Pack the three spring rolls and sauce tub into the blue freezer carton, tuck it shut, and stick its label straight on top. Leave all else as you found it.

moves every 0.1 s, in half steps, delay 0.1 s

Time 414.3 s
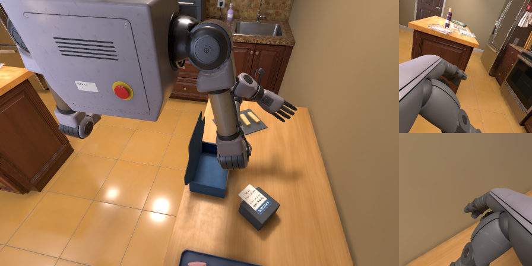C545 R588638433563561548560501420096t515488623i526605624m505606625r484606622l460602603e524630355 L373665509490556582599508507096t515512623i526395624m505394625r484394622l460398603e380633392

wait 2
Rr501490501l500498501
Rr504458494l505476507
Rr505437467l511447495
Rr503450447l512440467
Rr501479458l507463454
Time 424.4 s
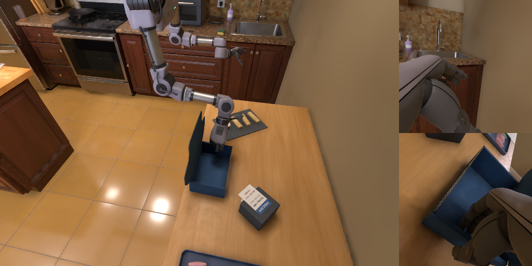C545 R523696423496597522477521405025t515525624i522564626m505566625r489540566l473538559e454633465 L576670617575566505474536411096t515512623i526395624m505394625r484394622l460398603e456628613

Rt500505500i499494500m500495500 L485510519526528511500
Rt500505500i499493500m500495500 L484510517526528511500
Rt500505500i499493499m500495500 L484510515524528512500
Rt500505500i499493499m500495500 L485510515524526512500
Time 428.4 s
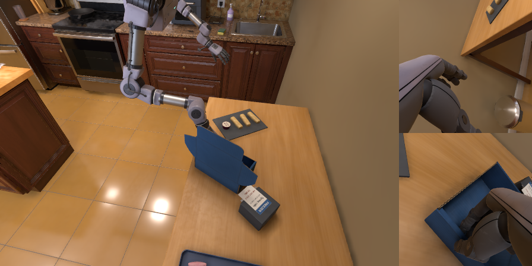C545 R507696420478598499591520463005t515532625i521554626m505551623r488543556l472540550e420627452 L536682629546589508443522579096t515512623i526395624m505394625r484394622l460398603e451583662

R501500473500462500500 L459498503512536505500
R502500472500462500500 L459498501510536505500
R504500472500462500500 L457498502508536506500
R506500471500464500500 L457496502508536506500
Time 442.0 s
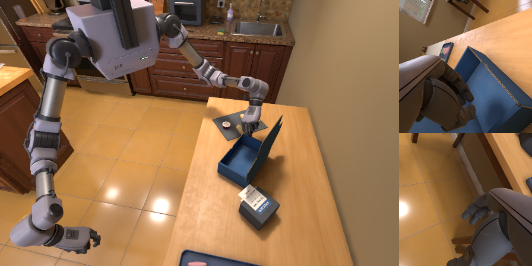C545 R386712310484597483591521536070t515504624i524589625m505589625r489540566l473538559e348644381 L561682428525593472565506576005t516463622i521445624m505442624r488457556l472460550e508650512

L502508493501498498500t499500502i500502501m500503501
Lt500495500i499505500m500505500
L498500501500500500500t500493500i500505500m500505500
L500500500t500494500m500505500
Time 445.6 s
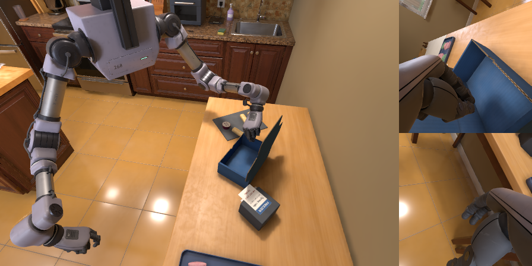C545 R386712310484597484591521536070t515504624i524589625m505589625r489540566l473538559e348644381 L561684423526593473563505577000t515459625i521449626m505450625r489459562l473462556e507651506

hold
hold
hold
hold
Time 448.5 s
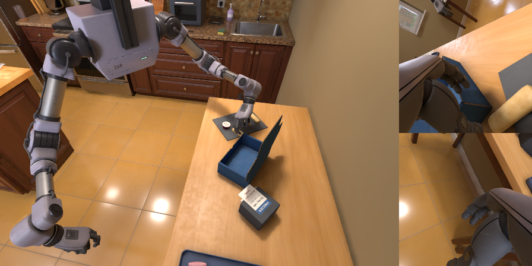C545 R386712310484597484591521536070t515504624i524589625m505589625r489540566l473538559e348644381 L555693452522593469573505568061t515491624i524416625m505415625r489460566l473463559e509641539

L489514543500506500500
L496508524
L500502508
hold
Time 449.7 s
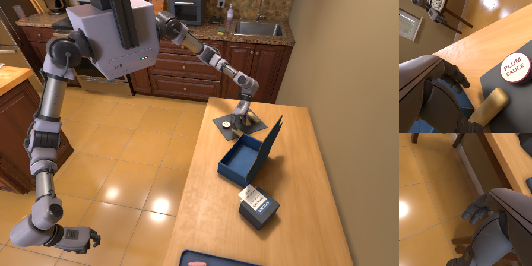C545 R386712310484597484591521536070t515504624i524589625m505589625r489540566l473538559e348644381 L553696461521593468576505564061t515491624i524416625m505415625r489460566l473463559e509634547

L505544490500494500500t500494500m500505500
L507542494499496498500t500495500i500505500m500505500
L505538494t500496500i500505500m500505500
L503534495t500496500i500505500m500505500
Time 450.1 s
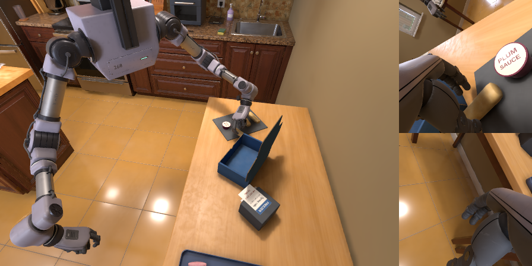C545 R386712310484597483591521536070t515504624i524589625m505589625r489540566l473538559e348644381 L554703460522593469574505567049t515485624i523421625m505421626r489460566l473463559e506641541

L501520498t500496500i500505500m500505500
L502506499t500496500i500505500m500505500
Lt500496500i500505500m500506500
Lt500496500i500505500m500506500
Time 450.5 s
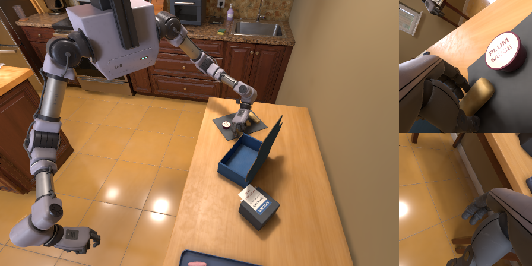C545 R386712310484597484591521536070t515504624i524589625m505589625r489540566l473538559e348644381 L555708459522593469574505567038t515480624i523427625m505427626r489460566l473463559e505644538

Lt500496500i500505500m500506500
Lt500495500i500505500m500506500
Lt500498500i499505500m500501500
Lt500497499i500501499m500502499
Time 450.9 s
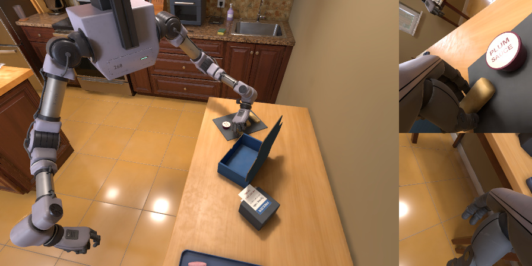C545 R386712310484597484591521536070t515504624i524589625m505589625r489540566l473538559e348644381 L555708459522593469574505567028t515476625i522433626m505434626r489460566l473463559e505644538

Lt500493498i500502499m500504498r500500498l500500499
Lt501488498i500504499m500506498r500500497l500500497
Lt501488498i500505499m500506498r500500497
Li500506499m500506498r500500497l500500497
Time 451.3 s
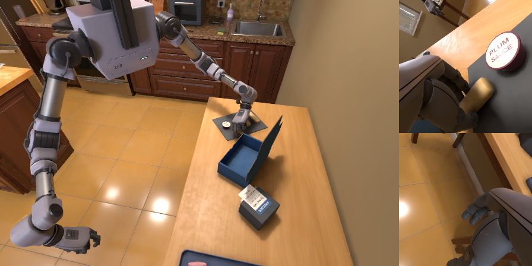C545 R386712310484597484591521536070t515504624i524589625m505589625r489540566l473538559e348644381 L555708459522593469574505567026t515475624i522434625m505435625r489460565l473463558e505644538

Lt501489497i499507498m500507497r500500497l500500498
Lm500507498r500500497l500500498
L500496500r500500497l500500498
L500480500
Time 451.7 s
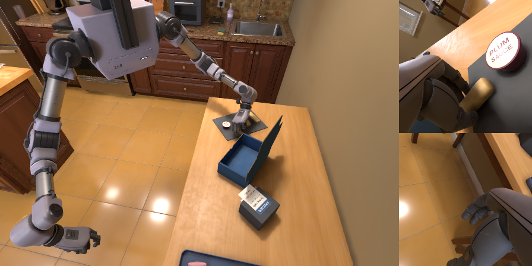C545 R386712310484597484591521536070t515504624i524589625m505589625r489540566l473538559e348644381 L555708459522593469574505567022t515473624i522435625m505436625r489460561l473463555e505644538

L500458500t500490498m500505498r500499497l500499498
L502432501500496500500
L501416498500494500500
L504412476501490502500i500504499r500499499l500499499
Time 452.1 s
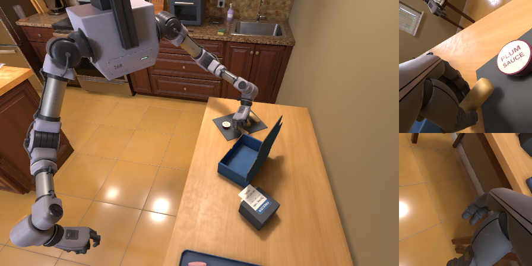C545 R386712310484597484591521536070t515504624i524589625m505589625r489540566l473538559e348644381 L555700459523593469573505568021t515473624i522436625m505437625r488459557l473462553e507639543

L508422450501488502500
L514444419498488501500
L516470402500490500500r500498499l500499499
L517484391500490500500
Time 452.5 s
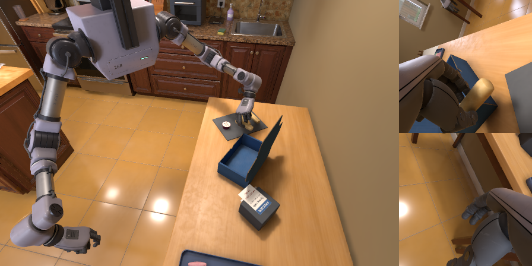C545 R386712310484597484591521536070t515504624i524589625m505589625r489540566l473538559e348644381 L557684450524593471567505574021t515473624i522436625m505437625r488458556l473461552e511637541

L518488389500490500500
L519506401499492498500
L519528413499492498500
L514556440
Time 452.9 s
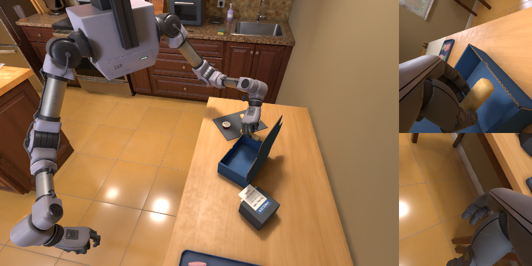C545 R386712310484597483591521536070t515504624i524589625m505589625r489540566l473538559e348644381 L561682428526593473562505578021t515473624i522436625m505437625r488457556l472460551e508650512

L511574468
L509582489
L507578496
L505562496
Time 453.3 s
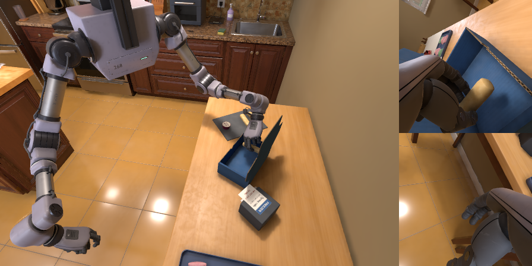C545 R386712310484597483591521536070t515504624i524589625m505589625r489540566l473538559e348644381 L563696419526593473561505579021t515473624i522436625m505437625r488457556l472460551e504652498

L504546499
L502536501
L501530502
L498520501
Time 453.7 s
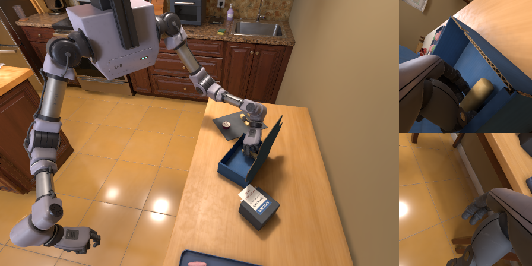C545 R386712310484597484591521536070t515504624i524589625m505589625r489540566l473538559e348644381 L564707419527593473561505579021t515473624i522436625m505437625r488457556l472460551e504653495

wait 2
L500500500t501493498i500503499m500504498
Lt500498500i500501500m500501500
L499498498t500501500i500499500m500499500
L499494498
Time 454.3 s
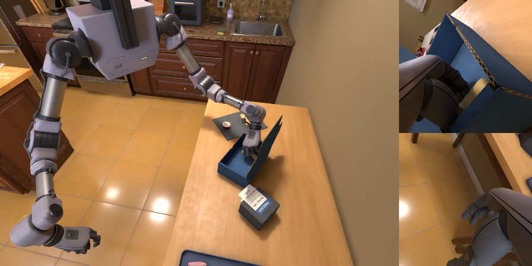C545 R386712310484597484591521536070t515504624i524589625m505589625r489540566l473538559e348644381 L564709419527593473561505579022t515473624i522436625m505436625r488457556l472460551e503653494

L498478499i500499500m500499500
L498458499t500500499i500499500m500499500
L496436499t500502500i500497500m500497500
L494420502t500507500i501493500m500492500r500502504l500501504
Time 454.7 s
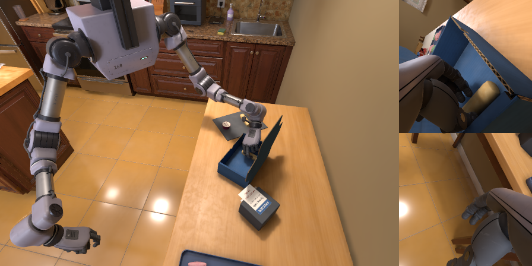C545 R386712310484597484591521536070t515504624i524589625m505589625r489540566l473538559e348644381 L564705418527592473561505579025t515474624i522434625m505435625r488457556l472460551e503653495

L493408510t500509501i501490501m500489500r500503506l501502505
L491408526501504502500t500511500i501488500m500488500r500502507l501502506
L495428556501512502500t500511500i501488500m500489500r500501506l500501504
L501454585500518500500m500492500l500500503
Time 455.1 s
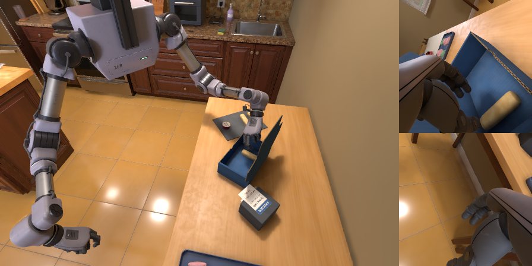C545 R386712310484597484591521536070t515504624i524589625m505589625r489540566l473538559e348644381 L562687421527593473561505579045t515483624i523424626m505423625r489459561l473462556e505652502

L506484602500522500500r500500503l500500502
L509500610501524502500
L510506607501524502500r500500501
L510506607501524502500
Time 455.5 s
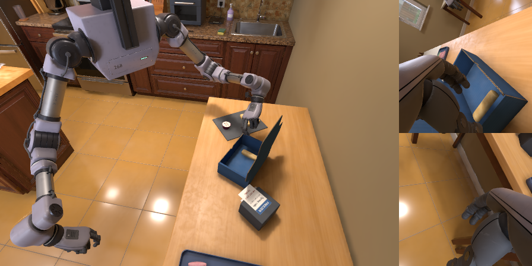C545 R386712310484597484591521536070t515504624i524589625m505589625r489540566l473538559e348644381 L562681440523593470572504569060t515491624i524416625m505416625r489460566l473462559e513644524

L511508611501524502500
L511506609500524500500
L511506609500524500500
L509506610501524502500
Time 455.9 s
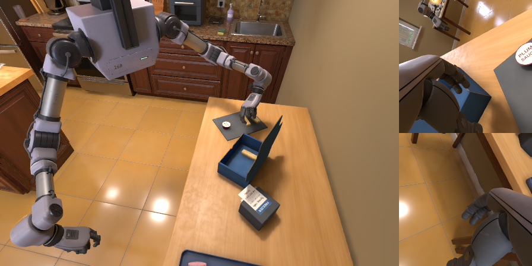C545 R386712310484597484591521536070t515504624i524589625m505589625r489540566l473538559e348644381 L564682462517593467583505556060t515491624i524416625m505416625r489460566l473462559e518629542

L509508610501524502500
L509512604500526500500
L507530581500524500500
L504550551500522500500
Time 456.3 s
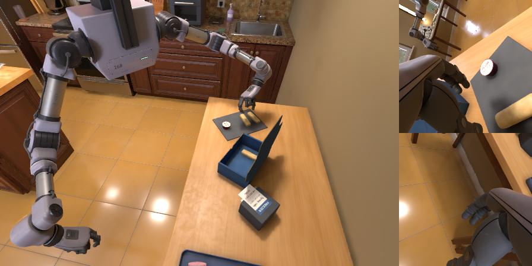C545 R386712310484597484591521536070t515504624i524589625m505589625r489540566l473538559e348644381 L566684484511593464591505540061t515491624i524416625m505416625r489460566l473462559e521615552

L500556523502518501500
L500550506502512501500
L499530498502506499500
hold
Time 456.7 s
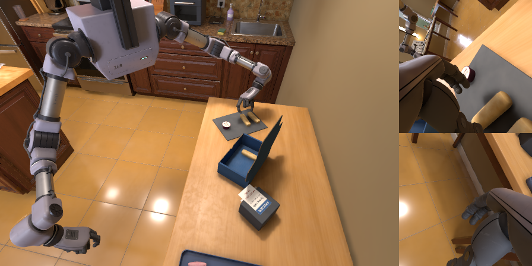C545 R386712310484597483591521536070t515504624i524589625m505589625r489540566l473538559e348644381 L566694492506593463596506528061t515491624i524416625m505416625r489460566l473462559e520624546

hold
hold
L503518495t500498500i500502500m500502500
L504536491500502500500t500494500i500505500m500505500
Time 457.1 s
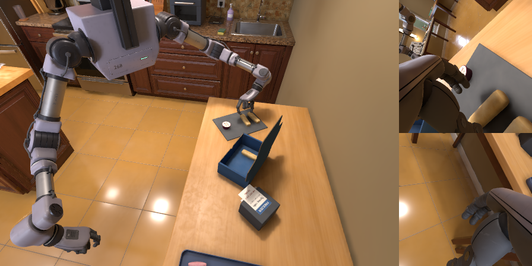C545 R386712310484597484591521536070t515504624i524589625m505589625r489540566l473538559e348644381 L566695491506593463596505528061t515491624i524416625m505416625r489460566l473462559e519626545

L502546487m500505500
L502542491t500495500i500505500m500505500
L502538493t500496500i500505500m500505500
L500532494t500496500i500505500m500505500
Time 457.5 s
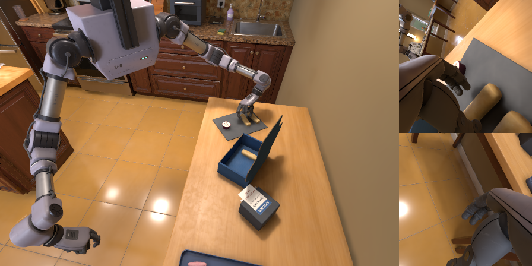C545 R386712310484597483591521536070t515504624i524589625m505589625r489540566l473538559e348644381 L567703490505593463596505527050t515485624i523421625m505421625r489460566l473462559e518632537

L501520496t500496500i500505500m500505500
Lt500496500i500505500m500505500
Lt500496500i500505500m500505500
L500500500t500496500i500505500m500505500
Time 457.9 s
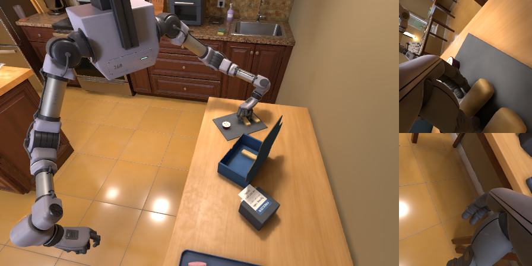C545 R386712310484597484591521536070t515504624i524589625m505589625r489540566l473538559e348644381 L567708489505593463596505527039t515481624i523427625m505427625r489460566l473462559e518635533

Lt500496500i500505500m500505500
Lt500496500i500505500m500505500
Lt500496500i500505500m500505500
Lt500499500i500501500m500501500
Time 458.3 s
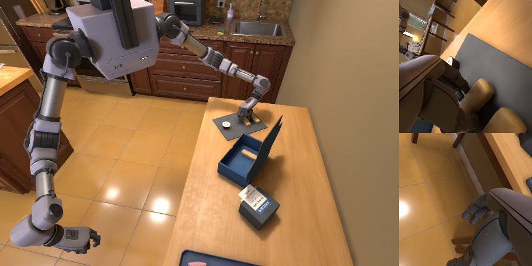C545 R386712310484597484591521536070t515504624i524589625m505589625r489540566l473538559e348644381 L567708489506593463596505527029t515477624i522433625m505433626r489460566l473462559e518635533

Lt501495499i500502499m500502499r500500499
Lt501490498i500503499m500504498r500500497l500500498
Lt501488497i500505498m500505497
Lm500505498r500500497l500500497
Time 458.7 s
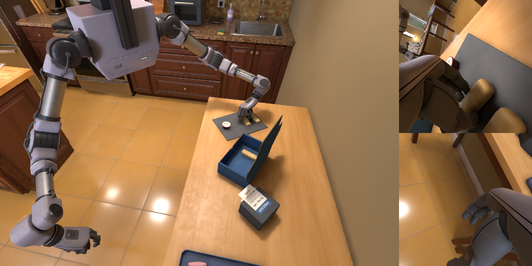C545 R386712310484597484591521536070t515504624i524589625m505589625r489540566l473538559e348644381 L567708489506593463596505527026t515475624i522434625m505435625r489460564l473462558e518635533

Lt501489498i500506499m500506499r500500497
Lm500506499l500500498
L500496500r500500497l500500498
L500478500m500505498l500500498
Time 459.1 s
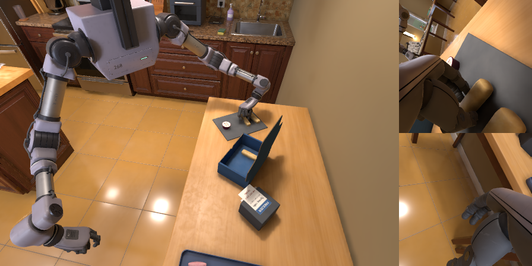C545 R386712310484597484591521536070t515504624i524589625m505589625r489540566l473538559e348644381 L567708489506593463596505527023t515473624i522435625m505436625r489460561l473462555e518635533

L502454501500498500500r500499497l500499498
L503428503500492500500
L499412498498486501500t500491498r500499498l500499498
L494410471498480501500
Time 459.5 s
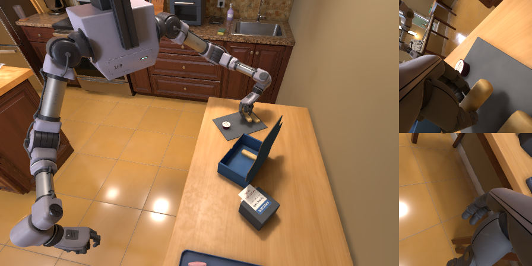C545 R386712310484597484591521536070t515504624i524589625m505589625r489540566l473538559e348644381 L567697489507593464595504530022t515473624i522436625m505437625r488459558l473462553e519630540

L487424439498474501500
L482452409498474501500r500499499l500499499
L480478395498476501500
L480490385498478501500
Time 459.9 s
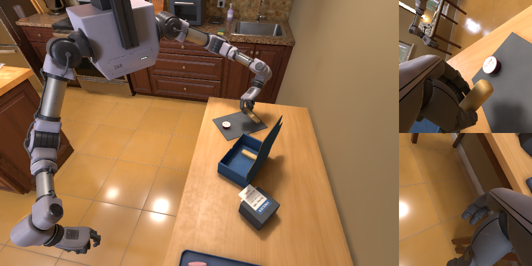C545 R386712311484597484591521536070t515504624i524589625m505589625r489540566l473538559e348644381 L565684476513593465589504546022t515473624i522436625m505437625r488458556l472461551e520619549

L481492385498478501500
L481492385498478501500
L481492385498478501500
L480492387499478498500
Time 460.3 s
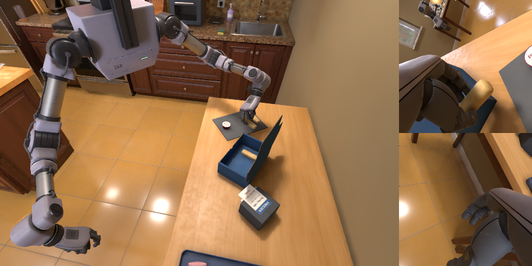C545 R386712310484597483591521536070t515504624i524589625m505589625r489540566l473538559e348644381 L561682452518593467580505559022t515473624i522436625m505437625r488457556l472460551e516634537

L481492389499478498500
L481492389499478498500
L482494387500478500500
L483506390500478500500
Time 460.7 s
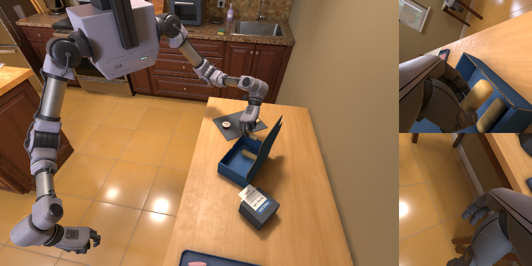C545 R386712310484597483591521536070t515504624i524589625m505589625r489540566l473538559e348644381 L557681429524593470570505571022t514473624i522436625m505437625r488457556l472460551e509648516

L486524402500480500500
L495552431499486498500
L503576460
L508586485499498498500t501489498i500506499m500506498
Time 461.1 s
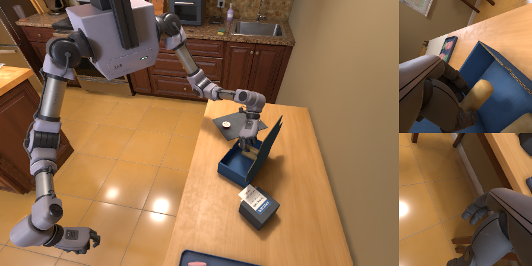C545 R386711310484597483591521536070t515504624i524589625m505589625r489540566l473538559e348644381 L556688411527593473561505579022t514473624i522436625m505437625r488457556l472460551e500654493

L509582495
L506566498
L504550499
L502538501
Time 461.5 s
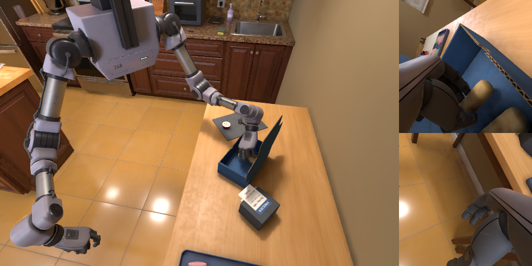C545 R386712310484597483591521536070t515504624i524589625m505589625r489540566l473538559e348644381 L557703409527592473561505579021t514473624i522436626m505437625r488457556l472460551e498655489

L501532502
L501520502
L500506500
hold
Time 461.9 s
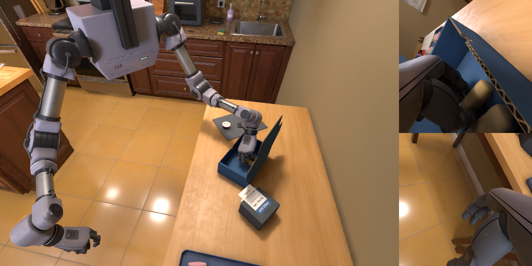C545 R386712310484597484591521536070t515504624i524589625m505589625r489540566l473538559e348644381 L557709409527592473561505579021t514473624i522436625m505437625r488457556l472460551e498655488

hold
Lt501492498i500505499m500504499
L499498498t500497500i500502500m500501500
Lt500501500i500499500m500499500
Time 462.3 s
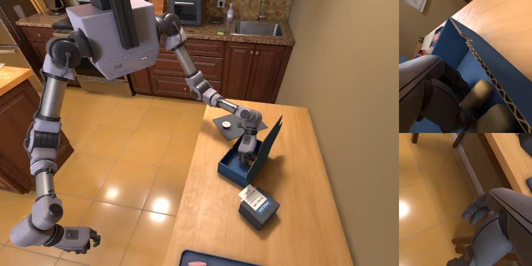C545 R386712310484597484591521536070t515504624i524589625m505589625r489540566l473538559e348644381 L557709409527592473561505579021t514473624i522436626m505437626r488457556l472460551e498655488

L499494498
L498478499i500499500
L498456499t500500499i500499500m500499500
L496432499t500502500i500497500m500497500
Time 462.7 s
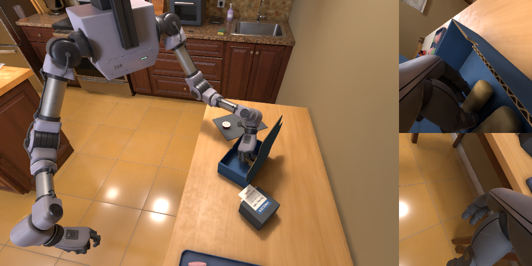C545 R386712310484597484591521536070t515504624i524589625m505589625r489540566l473538559e348644381 L557706409527592473561505579024t514475625i522435626m505436626r488457556l472460551e498655488

L493414504t500506500i501493500m500493500r500501504l500501503
L493404519t500508500i501491500m500490500r500502506l500502505
L498404536501504502500t501510500i501490500m500489500r500502507l501502505
L511432566501508502500t501510500i501490500m500489500r500501505l500501505
